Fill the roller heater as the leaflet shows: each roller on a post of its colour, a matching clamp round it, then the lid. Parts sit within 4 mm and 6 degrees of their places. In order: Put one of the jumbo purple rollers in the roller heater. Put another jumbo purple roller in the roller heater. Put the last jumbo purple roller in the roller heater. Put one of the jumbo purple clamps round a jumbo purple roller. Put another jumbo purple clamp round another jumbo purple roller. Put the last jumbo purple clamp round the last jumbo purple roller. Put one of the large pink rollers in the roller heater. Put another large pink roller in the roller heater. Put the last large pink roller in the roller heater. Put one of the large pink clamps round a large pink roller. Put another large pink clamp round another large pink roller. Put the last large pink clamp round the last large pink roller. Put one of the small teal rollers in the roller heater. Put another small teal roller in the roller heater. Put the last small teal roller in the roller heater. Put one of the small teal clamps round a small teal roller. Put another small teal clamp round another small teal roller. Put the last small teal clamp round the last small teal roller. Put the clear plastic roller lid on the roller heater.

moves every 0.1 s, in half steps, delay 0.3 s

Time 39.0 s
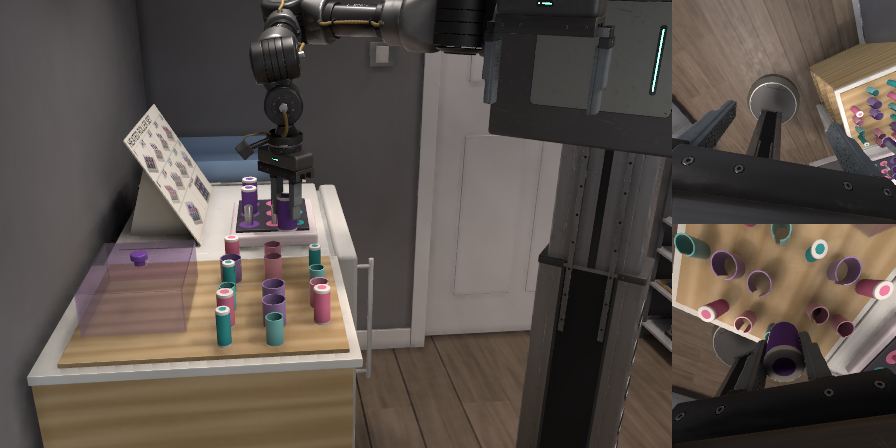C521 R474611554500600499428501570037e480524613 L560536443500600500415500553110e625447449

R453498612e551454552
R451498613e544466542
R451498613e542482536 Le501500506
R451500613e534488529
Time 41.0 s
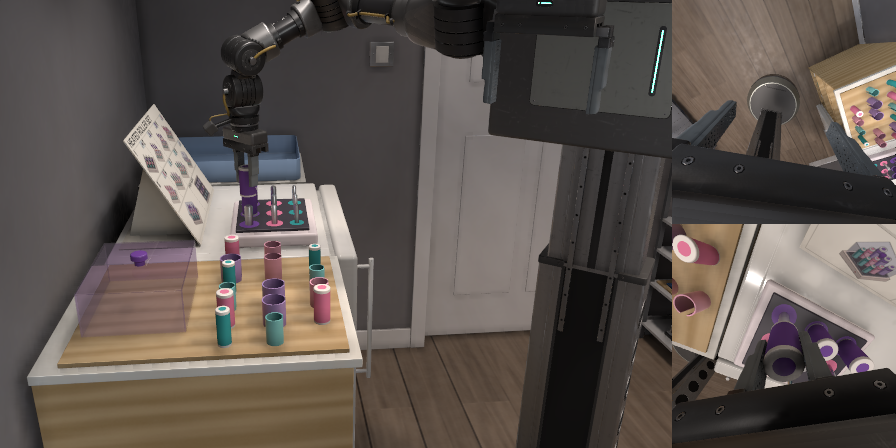C521 R447619618500600500428500570037e497517632 L560536443500600500415500553110e625447450

R500528500
R502544499
R502558499
R500552500
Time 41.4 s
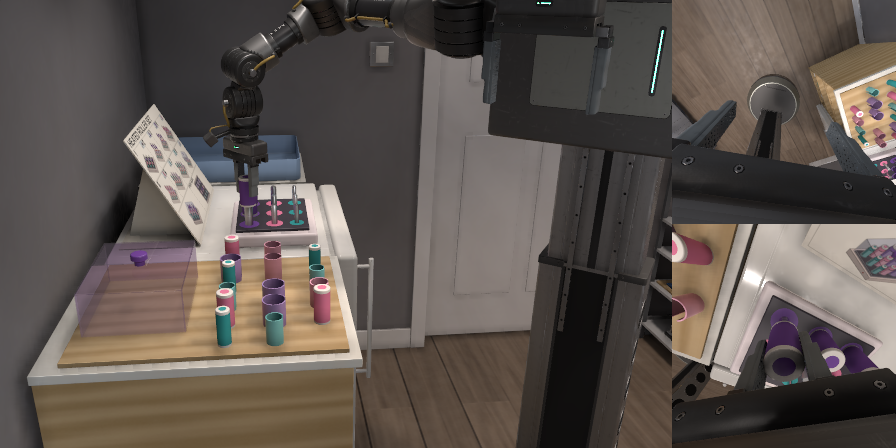C521 R447625617500600500428500570037e495519631 L560536443500600500415500553110e625447450

R500536500
R502516499
R502504499
hold
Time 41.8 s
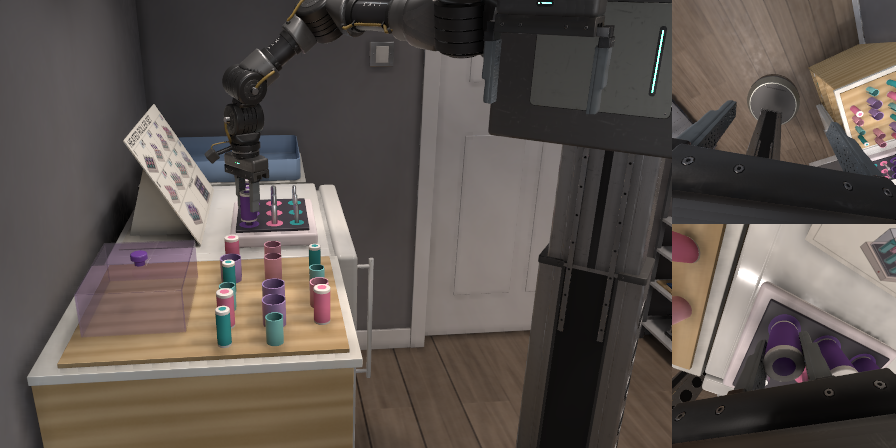C521 R447634617500600500428500570037e491522627 L560536443500600500415500553110e625447450

hold
hold
R500500500500500500518
hold
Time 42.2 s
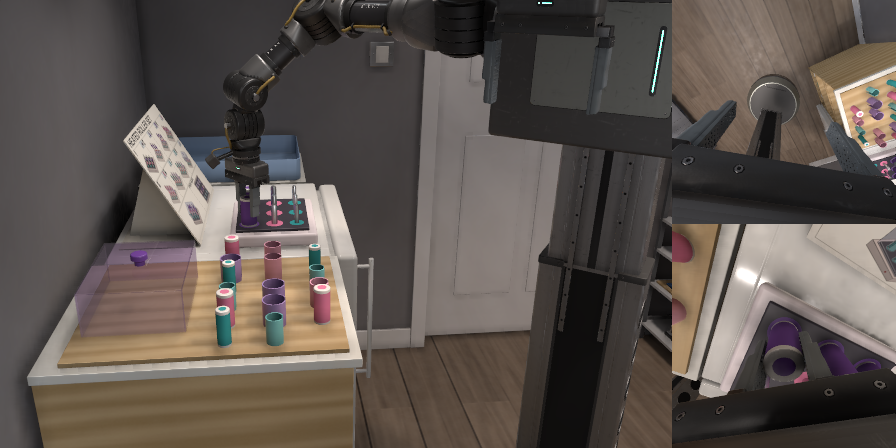C521 R447636617500600500428500570037e491522627 L560536443500600500415500553110e625447450

hold
hold
hold
hold
